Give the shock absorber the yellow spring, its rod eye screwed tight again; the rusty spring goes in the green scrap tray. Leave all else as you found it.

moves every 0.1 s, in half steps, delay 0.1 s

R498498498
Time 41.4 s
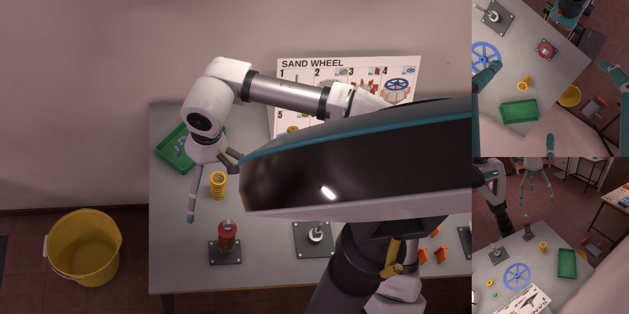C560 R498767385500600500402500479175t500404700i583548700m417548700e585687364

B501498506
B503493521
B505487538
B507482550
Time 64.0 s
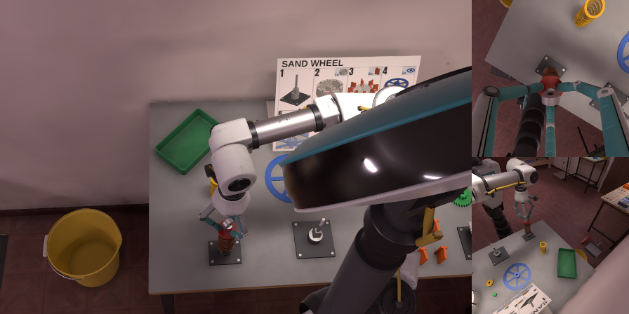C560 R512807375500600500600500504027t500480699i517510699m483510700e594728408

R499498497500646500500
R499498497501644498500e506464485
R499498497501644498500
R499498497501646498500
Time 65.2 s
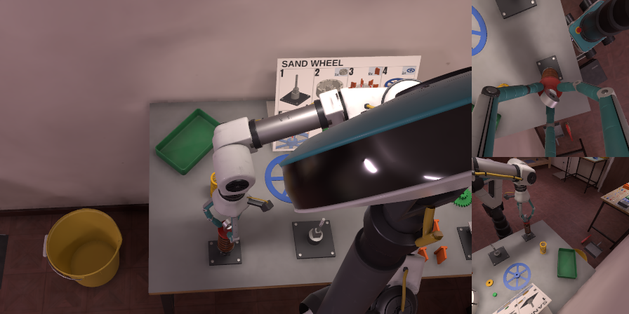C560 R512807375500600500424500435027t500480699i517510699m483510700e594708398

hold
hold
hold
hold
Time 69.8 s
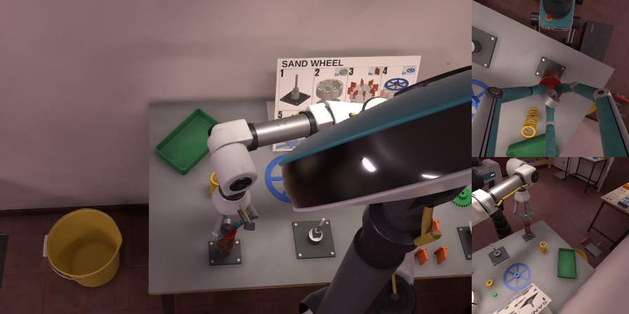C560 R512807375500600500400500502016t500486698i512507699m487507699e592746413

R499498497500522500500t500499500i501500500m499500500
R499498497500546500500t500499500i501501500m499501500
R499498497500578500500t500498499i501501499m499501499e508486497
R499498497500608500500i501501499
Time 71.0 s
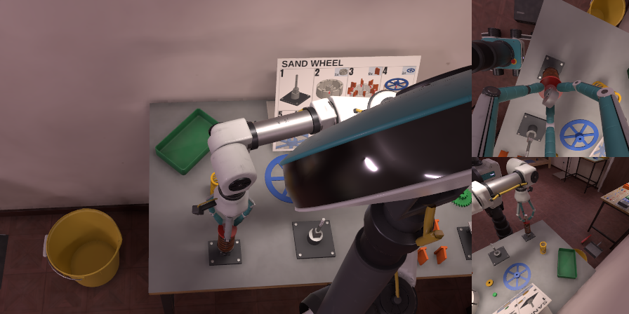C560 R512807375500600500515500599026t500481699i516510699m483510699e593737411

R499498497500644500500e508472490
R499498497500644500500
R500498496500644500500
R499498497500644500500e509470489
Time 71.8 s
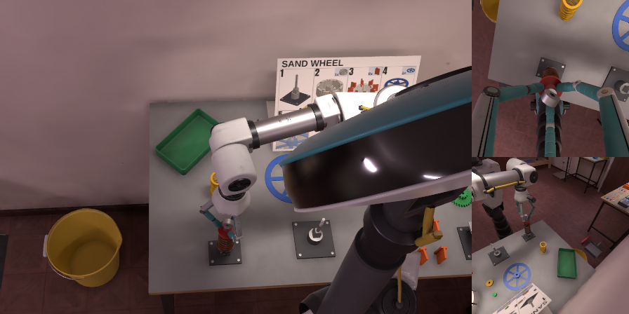C560 R513807375500600500597500477026t500481699i516510699m483510699e594727408

R499498497500646500500
R500498496500644500500e507464483
R499498497500644500500
R497498497500644500500
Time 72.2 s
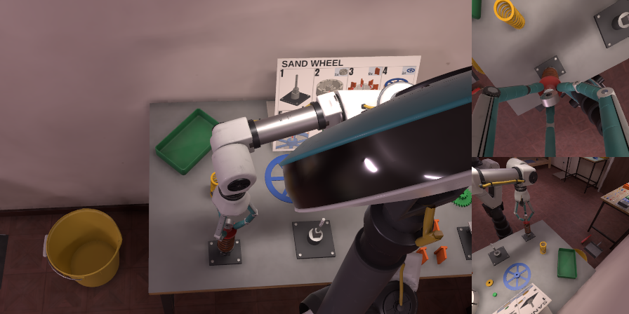C560 R513807375500600500557500418026t500480699i516510699m483510699e595720405

R500498496500644500500e503460477
R499498497500644500500
R499498497500644500500
R499498497500644500500
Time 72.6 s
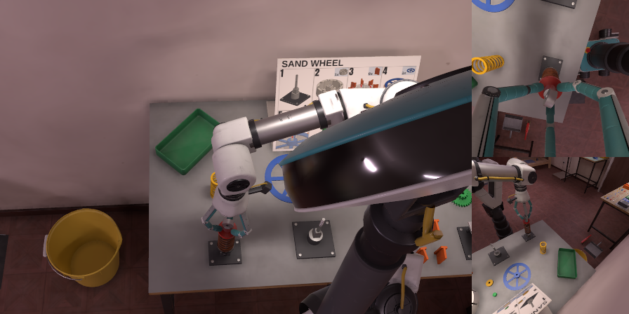C560 R512807375500600500468500405026t500480699i516510699m483510699e595713401

R499498497500620500500e501464477
R499498497500576500500
hold
hold
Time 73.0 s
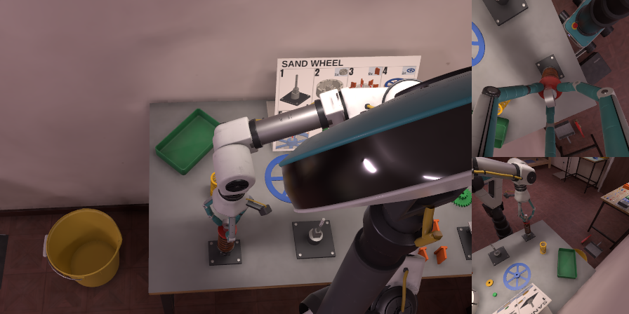C560 R512807375500600500419500441026t500480699i516510699m483510699e594707397

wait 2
Rt500502500i499499500m502499500
R499498497500498500500t500504500i497498500m504498500
R499498497500496500500t500504500
R499498497500494500500t500504500i497498500m504498500
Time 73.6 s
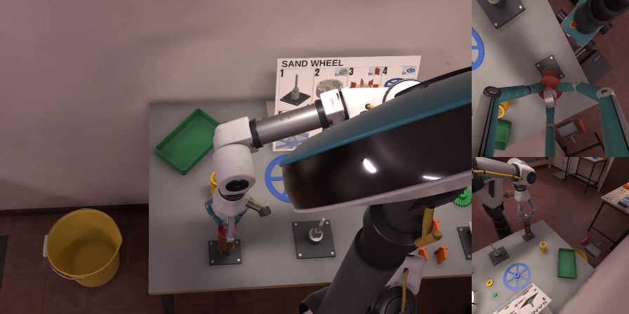C560 R512807375500600500418500443023t500483699i515509699m485509699e594706397

R499498497500486500500t500499500i497498500m501500500
R499498497500472500500t500501500i501500500
R499498497500440500500t500507498i493496498m508495497
R499498497500410500500t500512496i487492495m515492494
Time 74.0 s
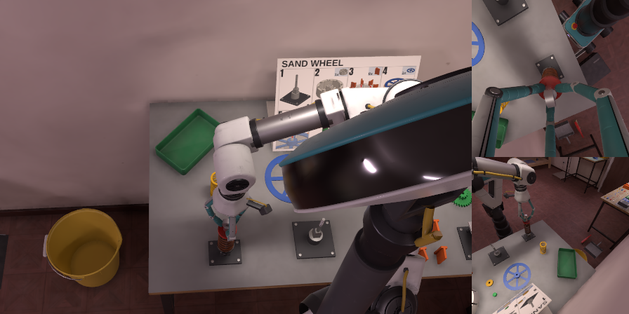C560 R512806375500600500422500437020t500483699i514508699m486508700e594707398

R500498496500386500500t500511496i486491494m515492494
R498498495502372501500m515493494e504538521
R498498495502364501500i488491495
R497498497502362501500
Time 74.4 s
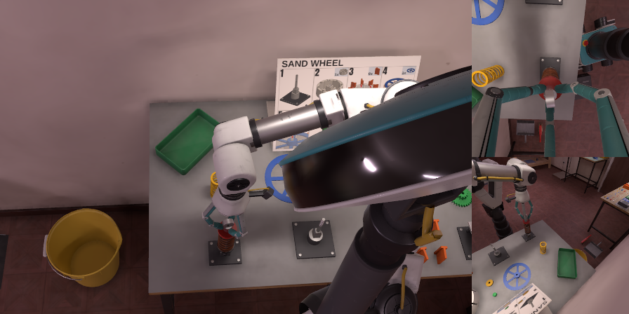C560 R513807375500600499460499408017t500485699i512508699m487507699e595713401

R499498497500362500500m515494495
R499498497501362498500t500513496i486491494m517493494e501540520
R499498497501360498500t500512496m516493494
R500498496502360501500t500511497i488492495m515494495
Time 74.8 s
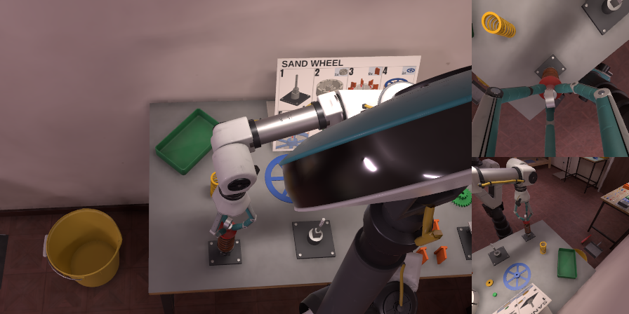C560 R513807375500600500546500411017t500485699i512508699m487507699e595720405

R500498496500360500500e505536515
R500498496500362500500
R499498497500362500500t500512496i486491495m515493495
R499498497500362500500t500511496i487492495m514494495e502534512
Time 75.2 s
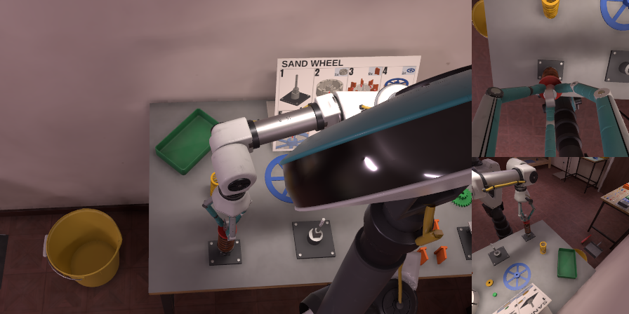C560 R513806375500600500596500471017t500485699i513507699m487507699e594725407

R499498497500360500500i486491494m515493494
R499498497500360500500i487492495m514493495
R500498496500360500500t500510497
R499498497500362500500e503532510
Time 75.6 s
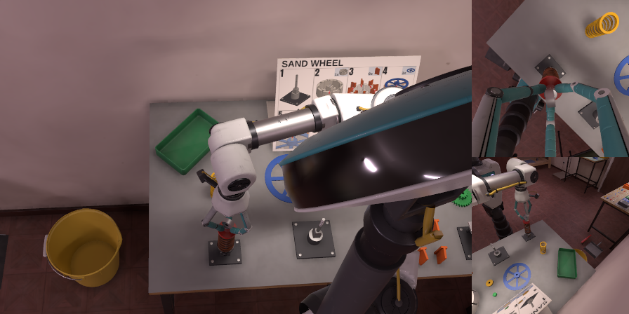C560 R512807375500600500587500549017t500486699i513508699m488507699e594731409

R499498497500362500500
R499498497500362500500
R499498497500360500500e505528509
R499498497500360500500
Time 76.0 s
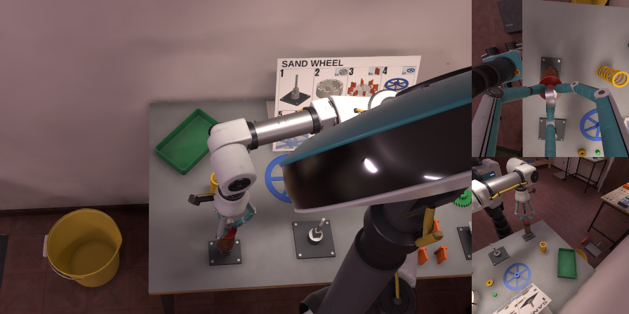C560 R512806375500600500527500596017t500486699i513508699m487507699e593736411

R500498496500360500500
R500500496500362500500
R499500497500362500500e502526505
R499498497500362500500t500511496i486490494m516493494
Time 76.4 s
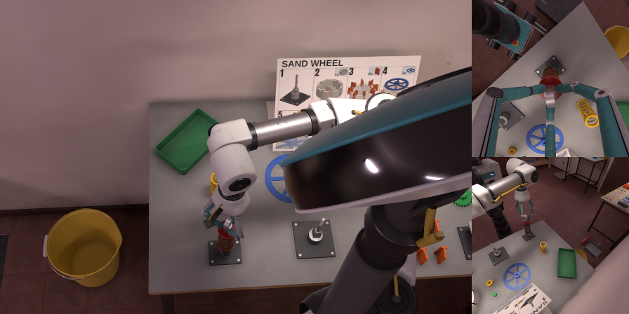C560 R512806375500600500458500591017t500486699i512508699m487507699e592741412

R499498497500360500500
R499500497500368500500i485489494m517492494
R499500497500404500500i485490494
Rt500512496i484489493m518492493
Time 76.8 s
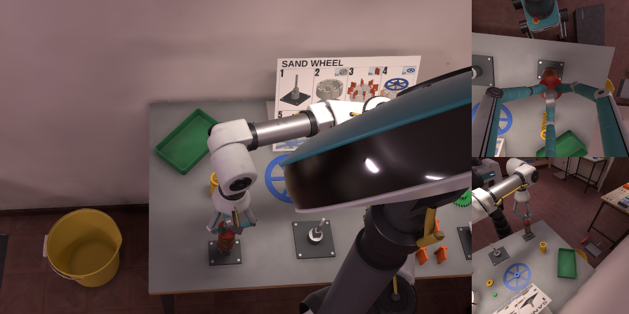C560 R513806375500600500406500534016t500486698i512508699m487508699e592745413

Rt500511497i486491494m516493494
hold
Rt500512496i484490493m518492493
Rt500514495i482488492m520490492
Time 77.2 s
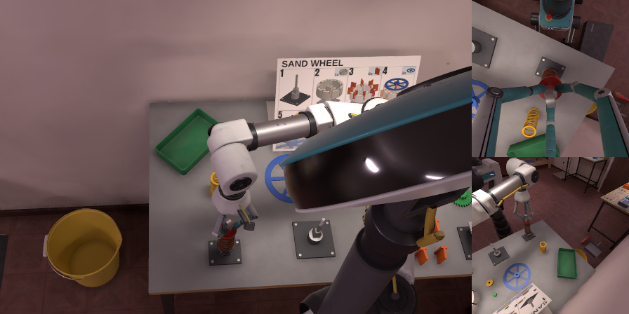C560 R513806375500600500400500503016t500486699i512508699m488508699e591746413

Rt500507498i491494497m510495497
R497498497500504500500t500500501i500500501m500500501
R497496497500522500500t500499500i501501500m499501500e507490499
R499498497500546500500t500498500i501501500m499501500
R499498497501578498500t500498499i502501499m499501499
R500498496500608500500m498501500
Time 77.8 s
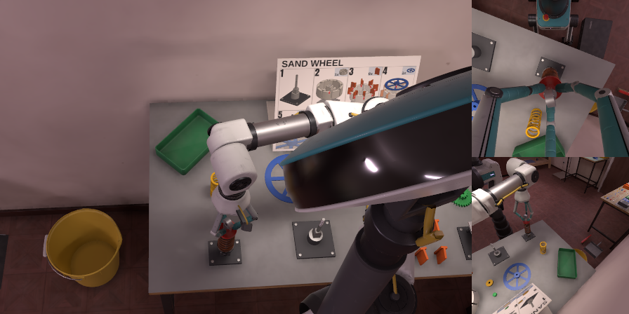C560 R512806375500600500400500509020t500484699i514508699m486509700e592745413

R500496496500628500500e510478496
R500498496500638500500
R499498497500642500500t500499501i501500501m499500500
R499498497500644500500t500498501m499500500e513476494
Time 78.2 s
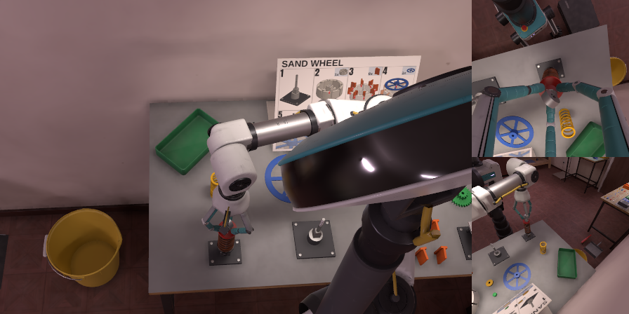C560 R513806375500600500430500572023t500482698i515509698m484510699e592742412

R499498497500644500500i501501501m499500500
R499498497500646500500e514472493
R499500497500646500500i501500500
R498498499500644500500
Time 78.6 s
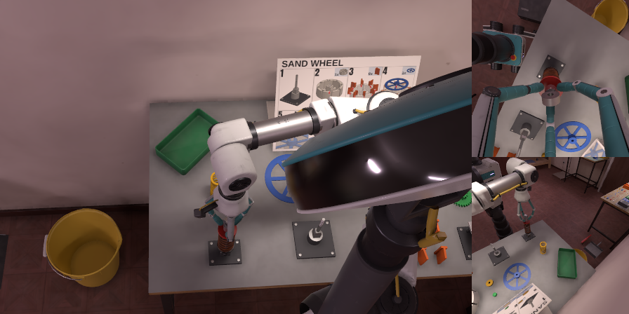C560 R512806375500600500505500600026t500480699i516510700m483510699e593737411

R499496497500644500500e513468490
R500496496500644500500
R499498497500644500500
R499498497500644500500e511470489
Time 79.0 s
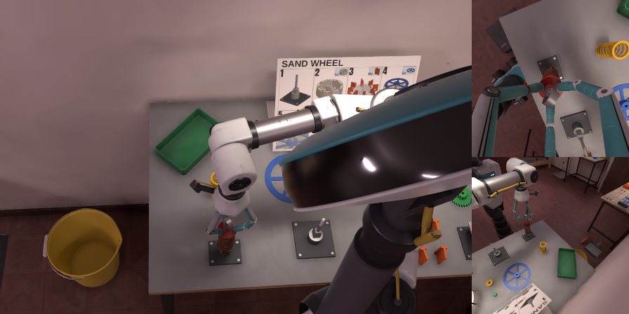C560 R512806375500600500577500563027t500480699i517510700m483510699e594732410

R499498497500644500500
R500498496501644498500
R500498496501644498500e505466487
R499498497500646500500
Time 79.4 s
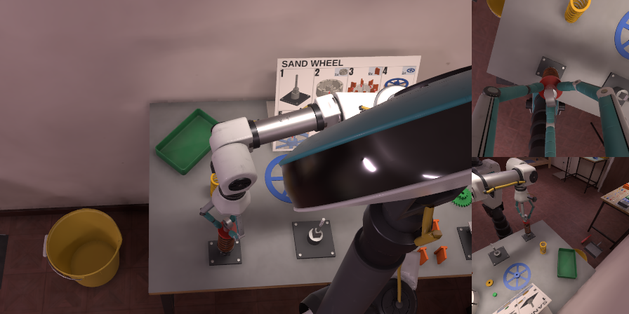C560 R512806375500600500599500486027t500480699i517510700m483510699e595727408

R499498497500646500500
R499498497500644500500e505464483
R499498497500644500500
R497498497500644500500
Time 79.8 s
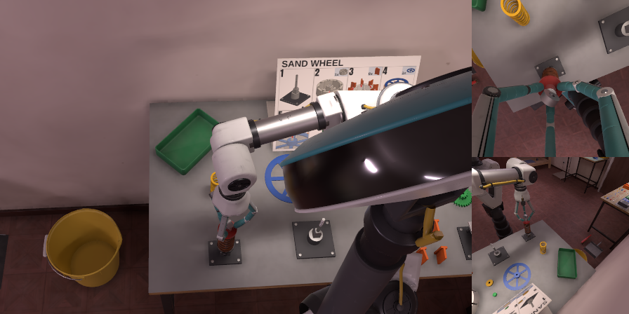C560 R513806375500600500556500417027t500480699i517510700m483510699e595721405

R499498497500644500500e503458477
R499498497500644500500
R499498497500644500500
R500498496500644500500
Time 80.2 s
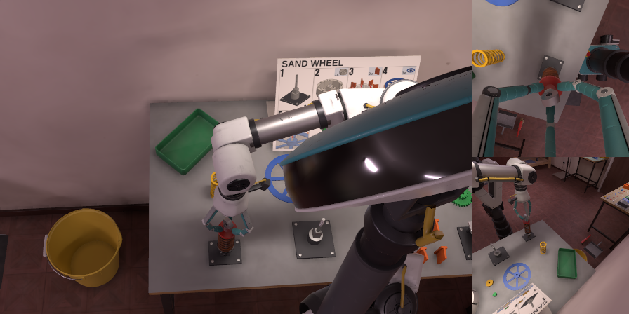C560 R512806375500600500488500401027t500480699i517510700m483510699e595713401

R499498497500620500500
R499498497500576500500
hold
R499498497
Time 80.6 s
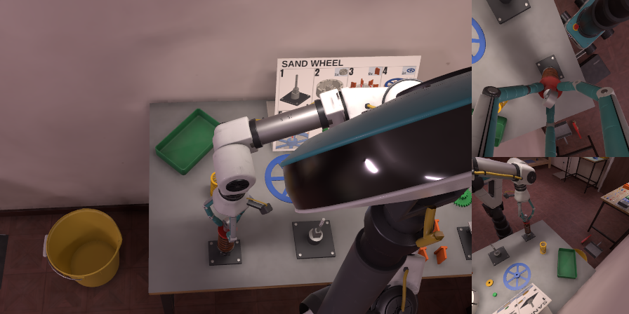C560 R512806375500600500420500440027t500480699i517510700m483510699e594707398

hold
hold
Rt500503500i497499500m502499500
Rt500505500i495498500m504498500
R499498497500498500500t500505500m504498500
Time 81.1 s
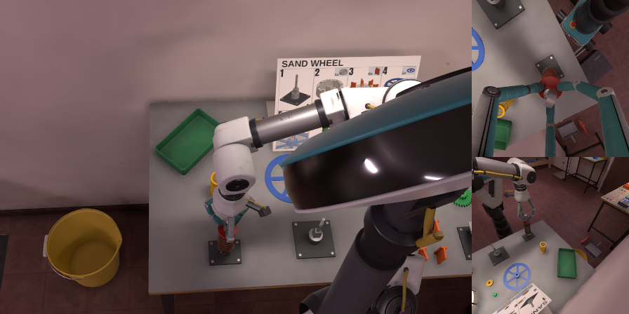C560 R512806375500600500417500444026t500481699i517509700m484509699e594707398

R499498497500494500500t500501500i496497500m504497500e503500499
R499498497500484500500t500503499i497498499m504498499
R499498497500470500500t500509497i489493496m511494496
R499498497500440500500t500516494i482489492m519490492
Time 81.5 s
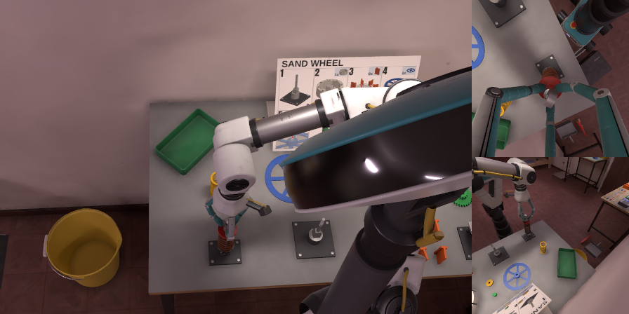C560 R512806375500600500419500441019t500484700i513508700m486508700e594707398

R499498497500410500500t500517494i480487491m521488491
R499498497500386500500
R497498497502372501500m521490491e504540521
R497498497502366501500m522490491
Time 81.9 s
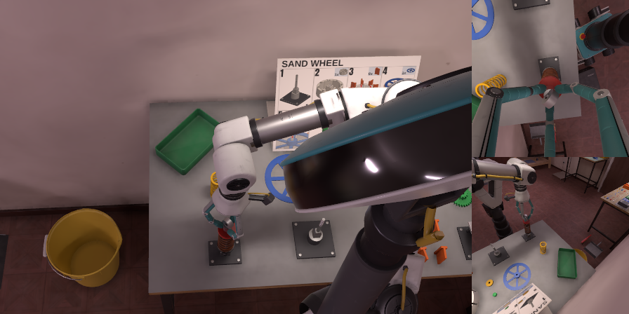C560 R513806375500600500444499417016t500486699i511508699m486506699e595711400

R497498497502362501500i482486492m522491491
R497498497500360500500
R497498497500360500500e503540519
R497498497500360500500
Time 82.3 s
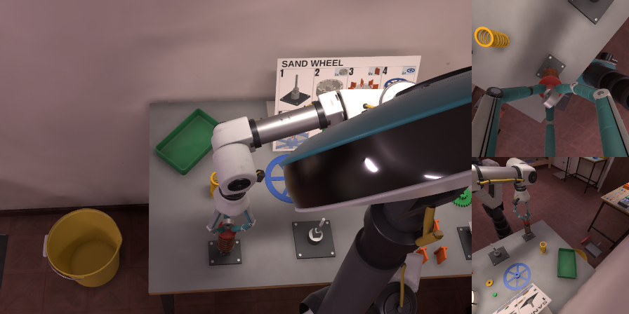C560 R513806375500600500518500402016t500486699i512508699m487507699e595718404

R500498496502362501500
R500498496502362501500
R500498496502362501500i482485491e505538515
R497498497500360500500
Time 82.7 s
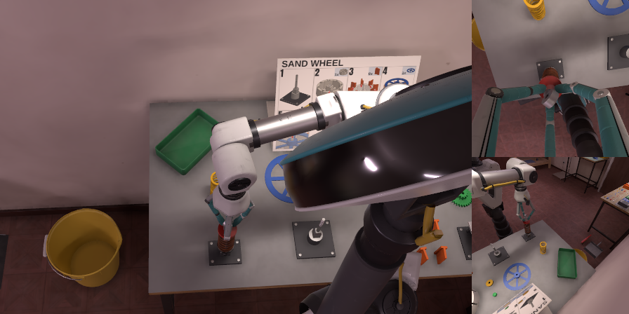C560 R513806375500600500588500452016t500486699i512508699m487507699e595724407

R498498495500360500500e502532512
R499498497500360500500
R499498497500360500500
R500498496500362500500
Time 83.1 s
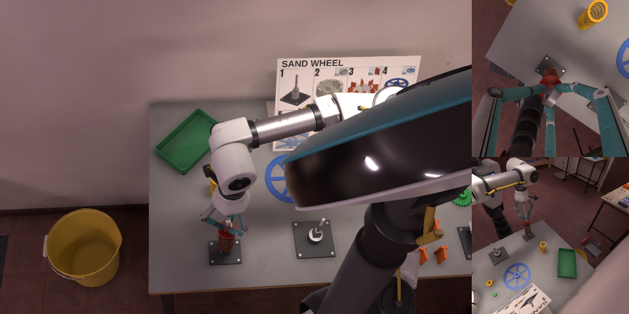C560 R512806375500600500595500530016t500486699i512507699m487507699e594730409

R500498496500362500500e501528507
R500498496500360500500
R500498496502360501500
R499498497500360500500
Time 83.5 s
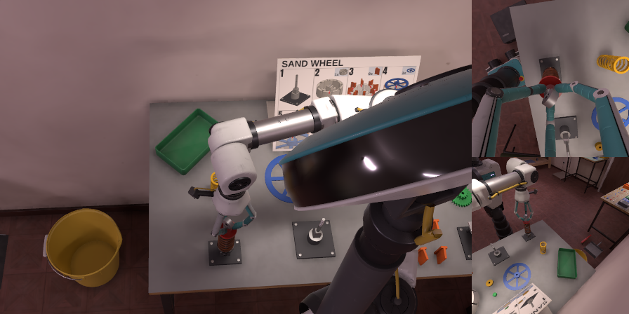C560 R512806375500600500545500589016t500486699i512507699m488507699e593735410

R499498497500362500500e503528508
R499500497500362500500
R500498496500360500500
R500500496500360500500
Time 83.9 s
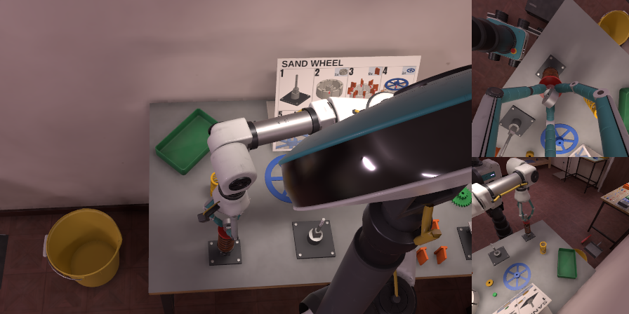C560 R512806375500600500468500595016t500486699i512507699m487507699e593739412

R499498497500360500500e502526505
R499498497500360500500
R499498497502368501500
R499500497502406501500
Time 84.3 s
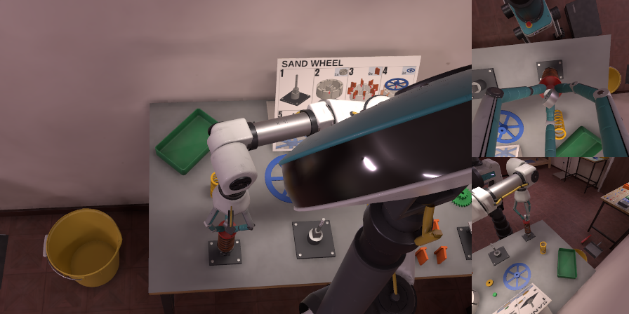C560 R512806375500600499410500543016t500486699i512507699m487507699e592744413

R499498497500448500500
R499500497501480498500
hold
hold
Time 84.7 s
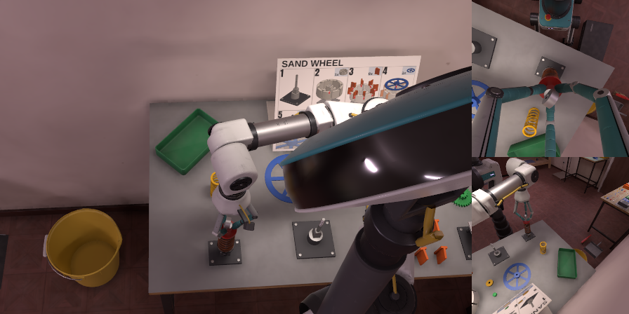C560 R512806375500600500400500503016t500486699i512507699m487507699e591746413

hold
R499498497500504500500t500508498i490493496m511495496
R499496497500512500500t500499500i500500501m500500501
R499496497500534500500i501500500m499500500
